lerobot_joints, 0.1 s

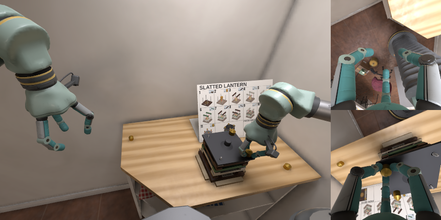R joints 52 93 -52 129 -124 107 152, 303 -445 149, 0 0 -100, 87 50 0, 19, tips 0 -17 147, 15 10 146, -16 9 147. L joints 113 29 -90 103 -108 118 -55, 451 108 316, 0 0 -100, 0 -100 0, 63, tips 0 40 147, 35 -20 147, -35 -20 147. Torso joints 378. Base. Camera 106 -33 606, 74 -29 -61, -36 -93 0
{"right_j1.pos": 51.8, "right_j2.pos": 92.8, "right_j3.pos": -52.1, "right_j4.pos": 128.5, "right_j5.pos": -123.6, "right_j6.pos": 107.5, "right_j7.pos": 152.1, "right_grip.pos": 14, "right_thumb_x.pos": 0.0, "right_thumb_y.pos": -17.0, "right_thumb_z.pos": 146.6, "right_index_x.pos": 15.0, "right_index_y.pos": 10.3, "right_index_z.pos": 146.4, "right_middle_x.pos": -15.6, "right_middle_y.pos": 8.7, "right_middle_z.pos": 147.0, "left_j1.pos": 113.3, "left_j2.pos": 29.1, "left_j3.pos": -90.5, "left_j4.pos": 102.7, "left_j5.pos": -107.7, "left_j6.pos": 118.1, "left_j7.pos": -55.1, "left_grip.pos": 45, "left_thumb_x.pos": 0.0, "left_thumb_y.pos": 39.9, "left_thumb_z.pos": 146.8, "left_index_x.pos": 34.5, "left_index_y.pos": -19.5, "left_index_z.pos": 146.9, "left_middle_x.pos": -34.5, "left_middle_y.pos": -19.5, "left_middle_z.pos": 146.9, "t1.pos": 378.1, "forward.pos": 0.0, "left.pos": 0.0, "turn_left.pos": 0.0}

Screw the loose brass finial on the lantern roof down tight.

{"right_j1.pos": 50.4, "right_j2.pos": 93.0, "right_j3.pos": -50.8, "right_j4.pos": 128.3, "right_j5.pos": -123.2, "right_j6.pos": 107.1, "right_j7.pos": 123.5, "right_grip.pos": 16, "right_thumb_x.pos": 0.0, "right_thumb_y.pos": -19.5, "right_thumb_z.pos": 146.6, "right_index_x.pos": 17.6, "right_index_y.pos": 10.8, "right_index_z.pos": 146.4, "right_middle_x.pos": -17.2, "right_middle_y.pos": 10.2, "right_middle_z.pos": 146.9, "left_j1.pos": 113.3, "left_j2.pos": 29.0, "left_j3.pos": -90.5, "left_j4.pos": 102.6, "left_j5.pos": -107.7, "left_j6.pos": 118.1, "left_j7.pos": -55.1, "left_grip.pos": 45, "left_thumb_x.pos": 0.0, "left_thumb_y.pos": 40.7, "left_thumb_z.pos": 146.9, "left_index_x.pos": 34.9, "left_index_y.pos": -19.6, "left_index_z.pos": 147.0, "left_middle_x.pos": -34.9, "left_middle_y.pos": -19.6, "left_middle_z.pos": 147.0, "t1.pos": 378.0, "forward.pos": 0.0, "left.pos": 0.0, "turn_left.pos": 0.0}
